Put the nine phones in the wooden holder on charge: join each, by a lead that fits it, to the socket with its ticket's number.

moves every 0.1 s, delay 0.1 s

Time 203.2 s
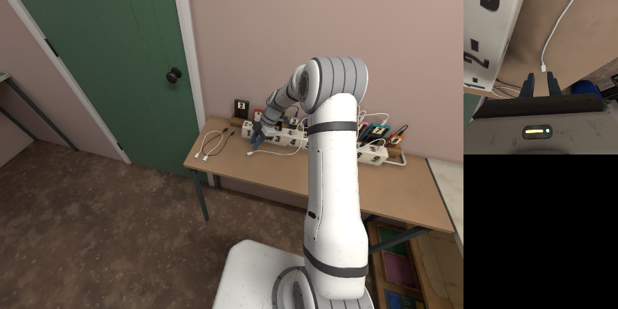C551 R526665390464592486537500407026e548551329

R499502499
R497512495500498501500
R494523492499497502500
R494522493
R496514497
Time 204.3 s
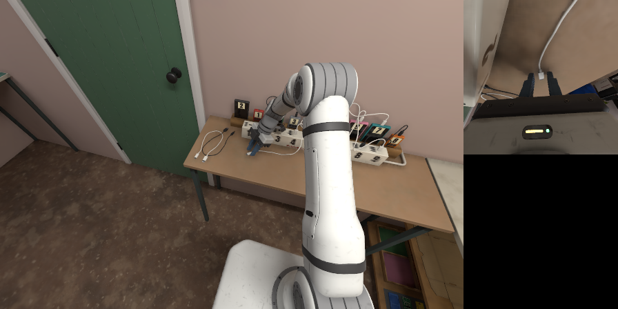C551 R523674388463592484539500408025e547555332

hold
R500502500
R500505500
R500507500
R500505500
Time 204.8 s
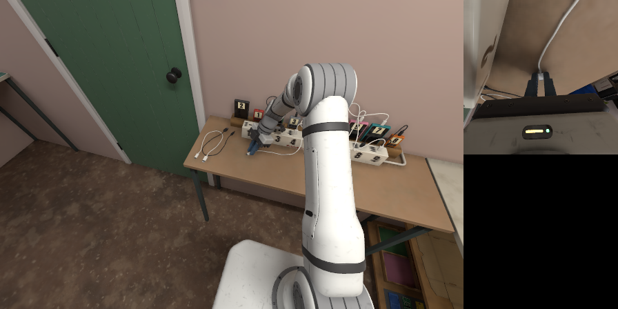C551 R523675388463592484539500408012e547556332

R500502500
R500499500
R500498500500500500494
R500498500500500500494
R500499500500500500494
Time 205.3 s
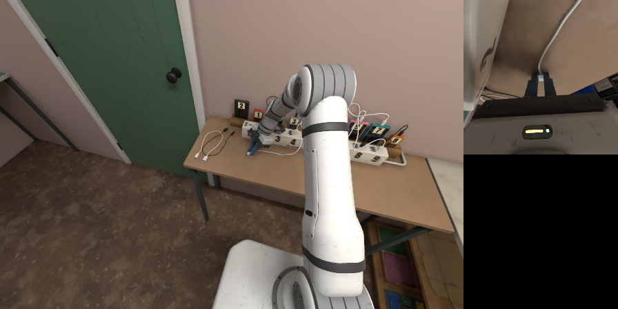C551 R523675388463592484539500408012e547556332

hold
hold
hold
R500493500505499497500
R500487501510498494500
R500482500515497491500
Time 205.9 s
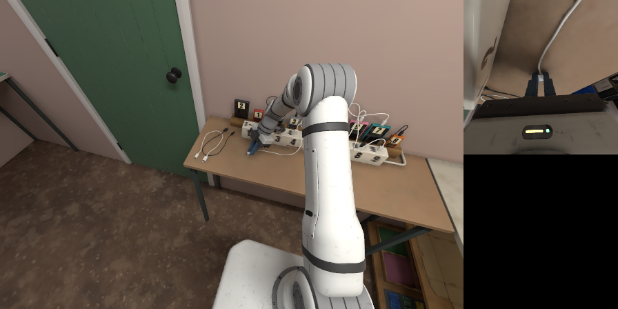C551 R523674388464592486540502408011e546555331

R501483501518497489500
R503483502519497489500
R505483503520496490500
R506484505520496490500
R507484506520496491500
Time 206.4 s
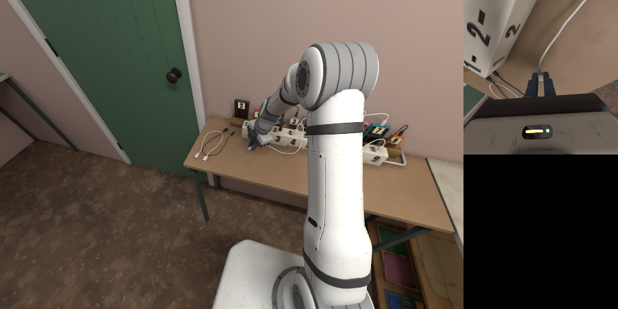C551 R525666389481597515547522415011e542541319

R507483506521496491500
R508483507521495492500
R508483508521495492500
R510483509521495493500
R511482509521495493500
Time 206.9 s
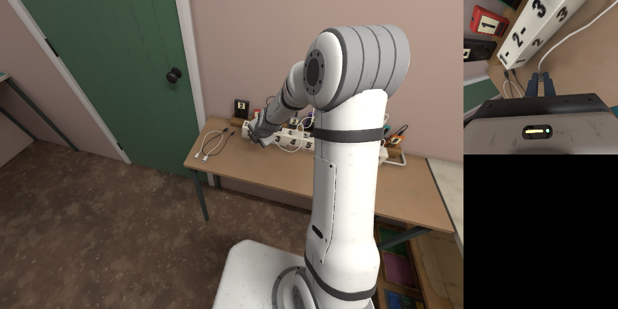C551 R529658393492587548558543431011e541533309

R513481510521495493500
R515479512521495492500
R516478514520495491500
R518476516519495489500
R519475517518496487500
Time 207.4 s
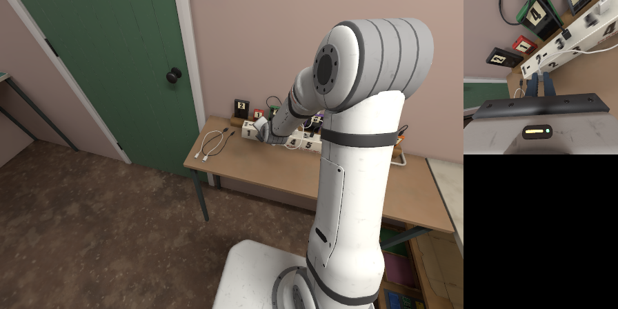C551 R535648399497564576571556456011e543530305

R519472517516497484500
R520471518513498482500
R520470520510499479500
R521472522506500478500
R522476524502501478500
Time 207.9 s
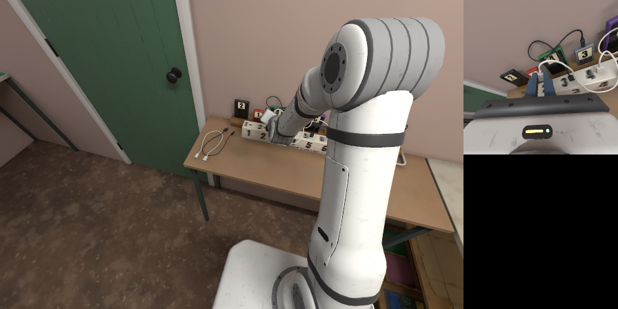C551 R546633408507542590588541474011e545530305

R522482527499502478500
R517494528497501480500
R510507525495500484500
R504511518495500489500
R500510510496500493500
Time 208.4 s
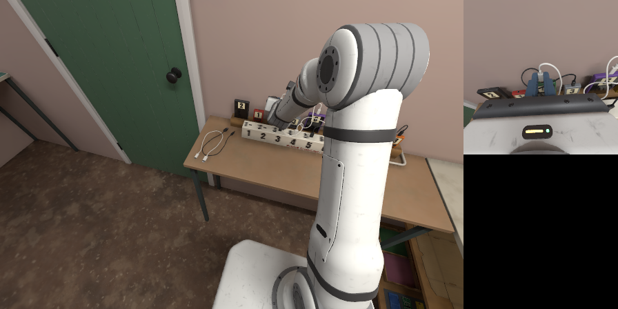C551 R555627422523539589596507473011e545533310

R499507504
R499504501
R500502500
hold
hold
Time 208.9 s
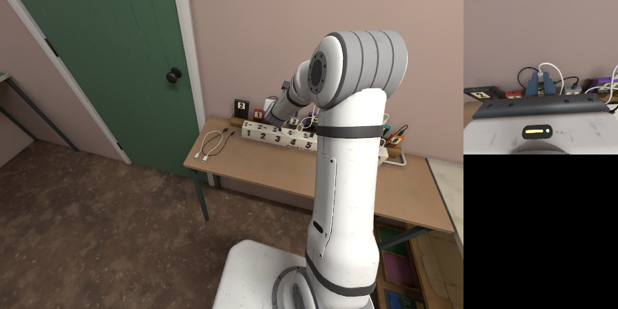C551 R555631425525540588596500473011e544536313

hold
R495502501
R491505502
R492505502
R498503501
R506501499
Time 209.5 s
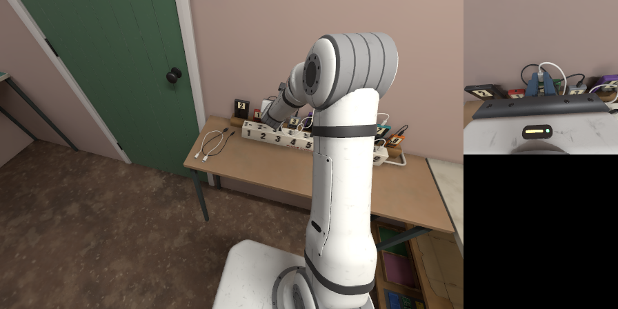C551 R553632425525540588596500473011e543537314

R511500497
R508500498
R502500499
R498502500
R499503500
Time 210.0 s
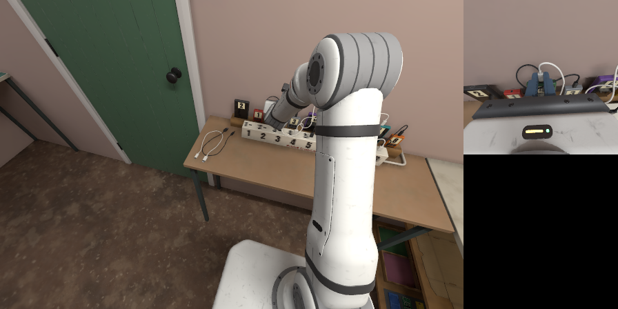C551 R555633425525540588596500473011e544537314

R499505500
R499506500
R499508500
R500509500
R500509500
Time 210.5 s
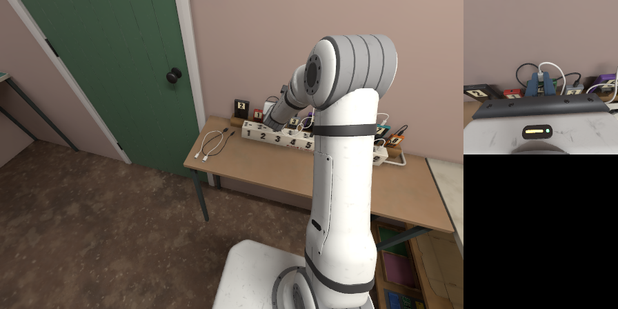C551 R555634425525539589596500472011e544538316

R500510500
hold
R500506500
R500503500
R500500500
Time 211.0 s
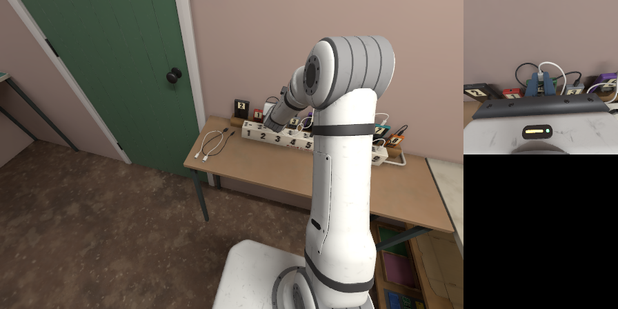C551 R555635425525539589596500473011e544539317

hold
hold
hold
R500499500500500500515
R500499500500500500510
hold
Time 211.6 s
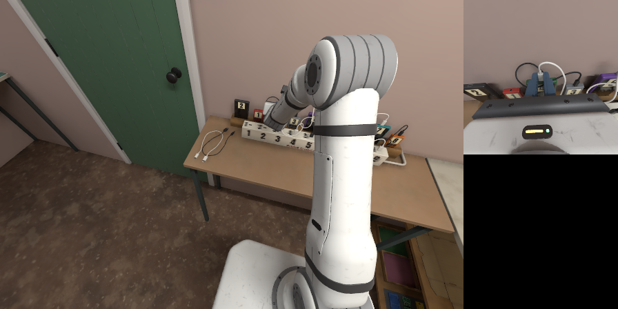C551 R555635425525540588596500473011e544538316

hold
hold
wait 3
R497495489
R493489476499499499500
R489485463494492495500
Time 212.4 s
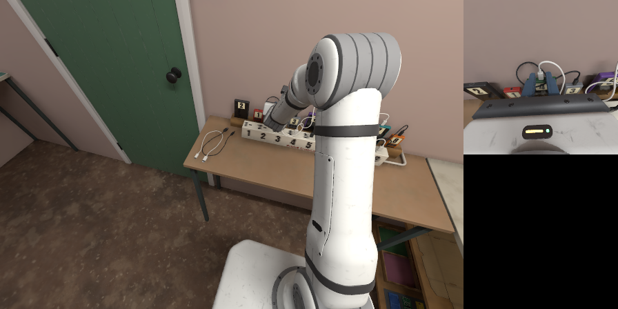C551 R555634422525540588596500473021e544537314

R487486456489485491500
R488488454487480487500
R486489455486478485508
R483493459486476483500
R480498464486476483500
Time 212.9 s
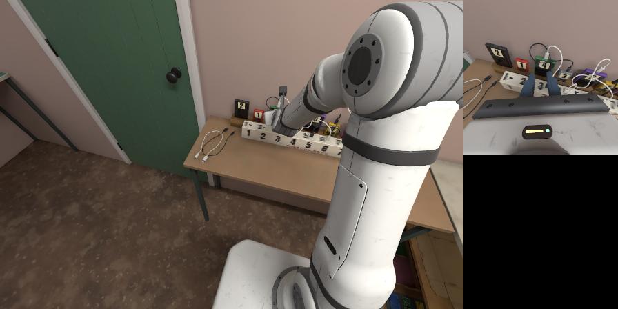C551 R548627400508554584597478504028e545524295

R476505476487475483500
R471510488488475483500
R470514500489475483500
R471516506489475483500
R473516511490475482500
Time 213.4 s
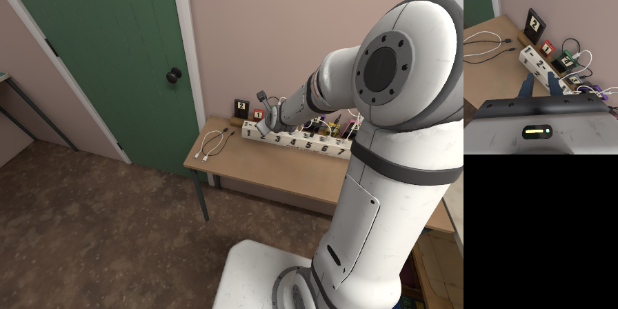C551 R535630393493570571574456551029e545521287

R474516513491475482500
R475516515492476481500
R476517516492476481500
R476516516493477480500
R476516516494477480500
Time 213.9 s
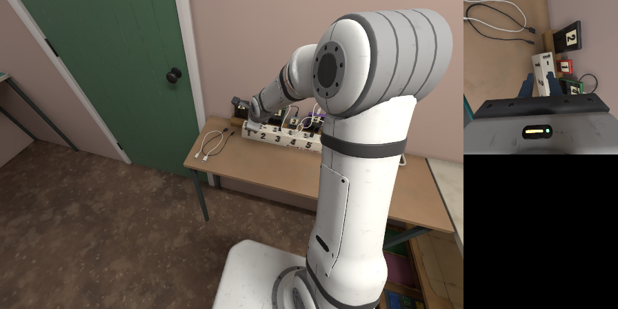C551 R522639400492583554527449582029e539527299

R477515517494477480500
R478516517494477480500
R478517517495477479500
R478518516495477478500
R476518516495478478500
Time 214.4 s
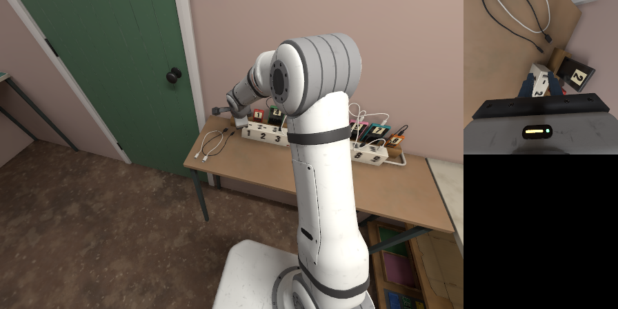C551 R509647409504590544473458587029e530537311

R474519517496479478500
R472520518497479477500
R473522519497480476500
R475524518497482478500
R479524515497485481500
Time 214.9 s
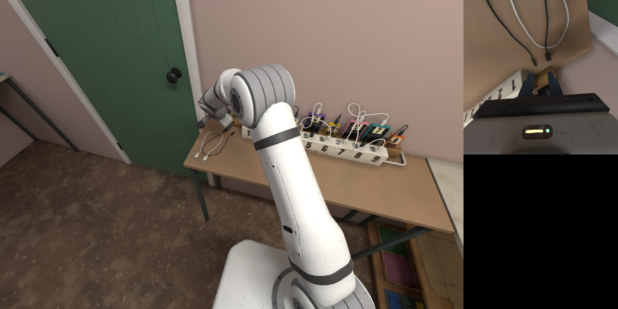C551 R495658419525587543431485571029e515553322

R487520510498490487500
R494514505499494492500
R498507502500497496500
hold
hold
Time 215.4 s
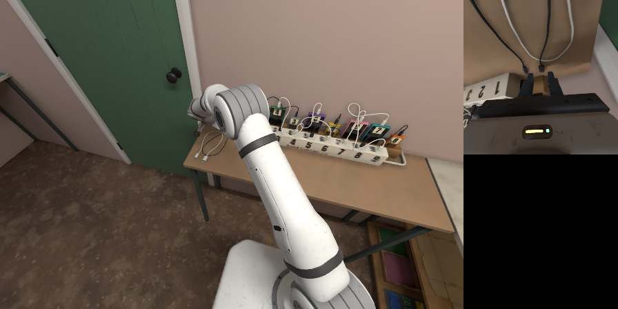C551 R490666422535583544420501560029e507566328

hold
hold
R507510510501500500500
R512520519502500499500
R511523517
R504516507
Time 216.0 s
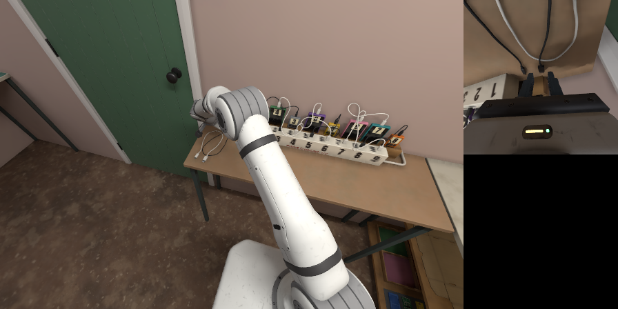C551 R493670426535582545420501561029e507570331

R500508501
R500506500500500500500
hold
hold
R500501500500500500471
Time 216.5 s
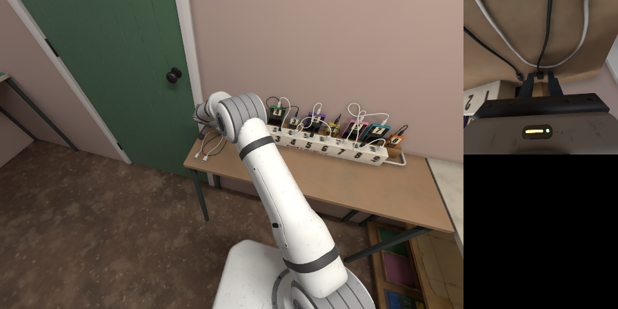C551 R494675428536581546421501561029e507574333

hold
hold
hold
hold
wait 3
R499496494500504506500
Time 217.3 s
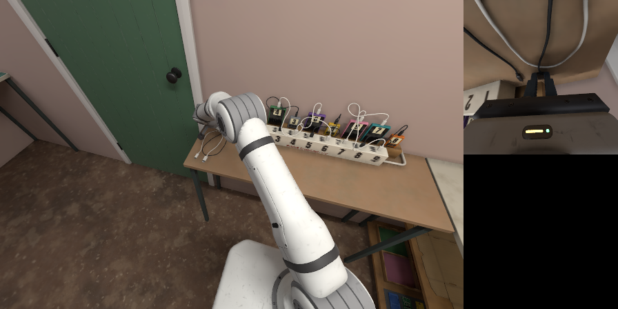C551 R494675428536581546421501561014e507574333

R497490487500508513500
R497484484500512520500
R499483484501516524500
R502484485501519525500
R504485486501520525500
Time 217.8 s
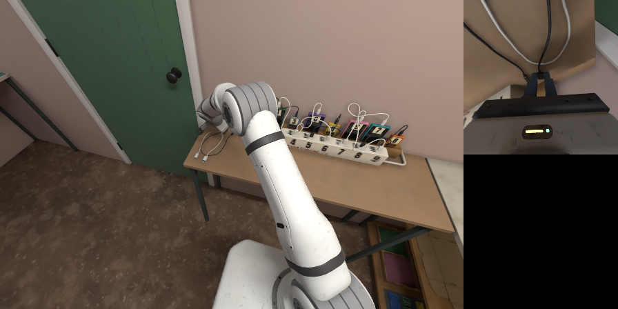C551 R493670423521588542434481573014e512563329

R505486488501521525500
R506487489501521524500
R507488490502522523500
R508488491502523522500
R509489491502523522500
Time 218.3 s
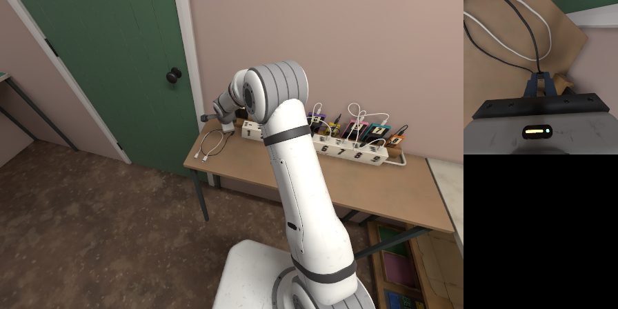C551 R496663416497591541479459589014e522551323

R510489492502524521500
R511489492503525520500
R510490493503525519500
R509491494503521516500
R508492496503518513500
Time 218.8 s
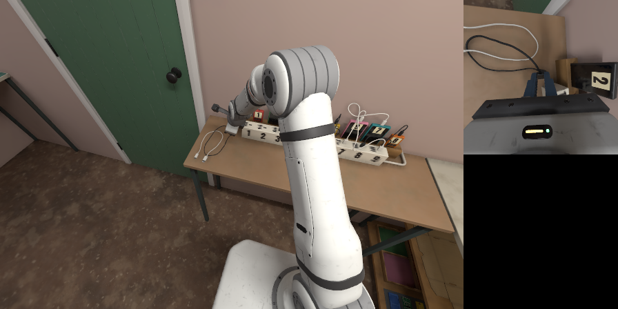C551 R502657412484585550534457584014e529543318

R507493497503517511500
R506494497502515509500
R505496497502511507500
R505497498502509506500
R504497498502508506500
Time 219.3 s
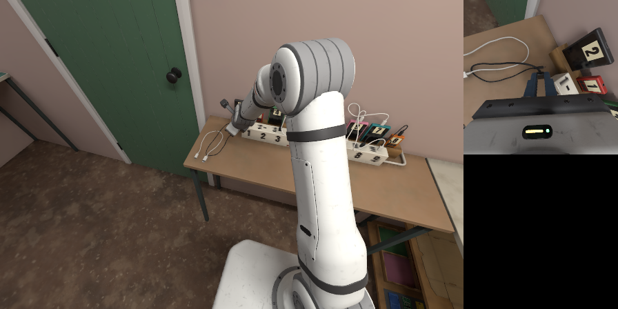C551 R505654410484579559564463568014e530539315

R504496498501508506500
R505496497501508505500
R507494497503514508500
R511491496505522512500
R514490494506527514500
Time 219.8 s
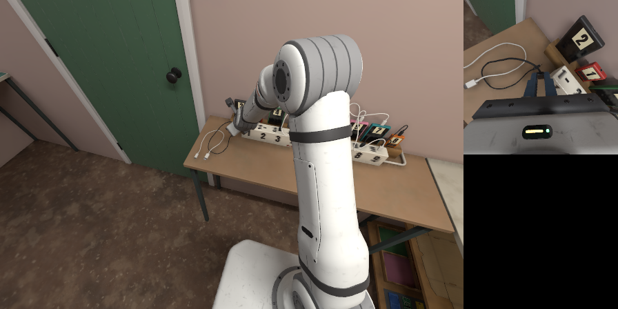C551 R508652409486575564578469554014e531537312

R515489494507528514500
R517489496507528513500
R519489498508528512500
R521491503508529511500
R521495510509529510500
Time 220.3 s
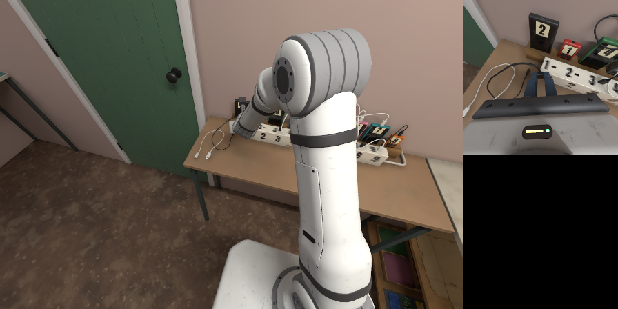C551 R516647406504565576599488506014e530534308

R518503520507522507500
R513511528505512504500
R508513526502505501500
R504511517
R502507507
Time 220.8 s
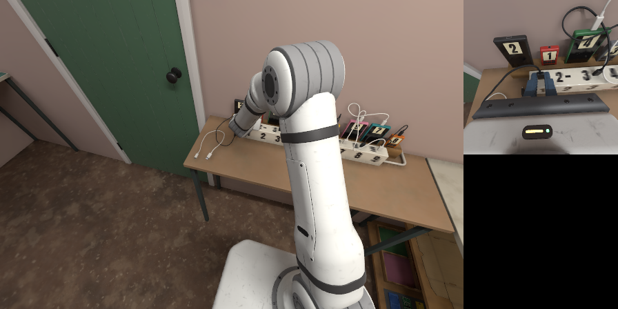C551 R524650416522559578596500473014e528541316

R501505502
R500503500
hold
hold
hold
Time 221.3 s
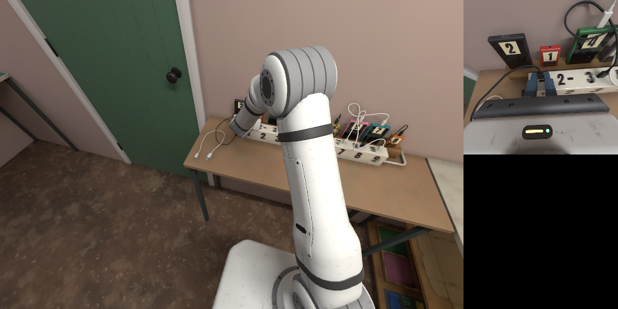C551 R524652418522559578596499473014e527543318

R500503500
R500506500
R500507500
R500506500
R501506500
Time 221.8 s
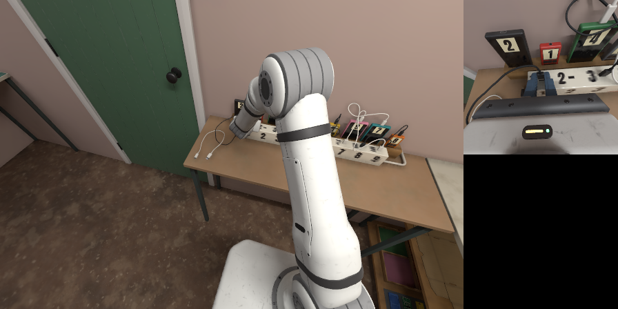C551 R524654418522559578596499473014e527545319

R501507499
R501509499
R500511499
R500511499
R500509499
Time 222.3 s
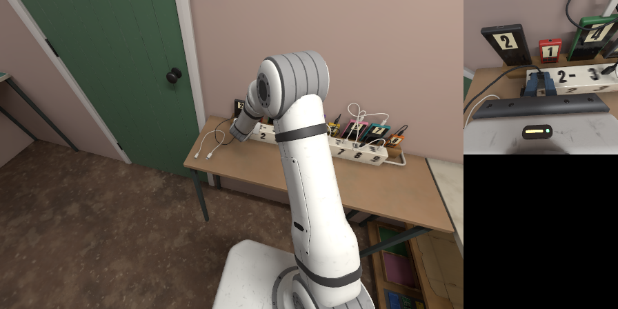C551 R525657418522557579596500473014e527546321

R500508499
R500507499
R500503499
R500499500498500501500
hold
hold
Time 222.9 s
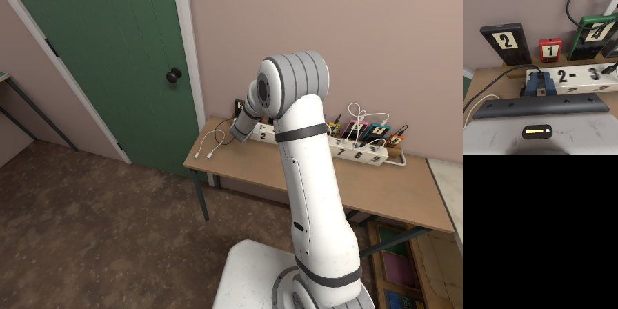C551 R525657418522558578596500473014e527546321

R500498499500500500515
R500498499500500500510
hold
R500500500
hold
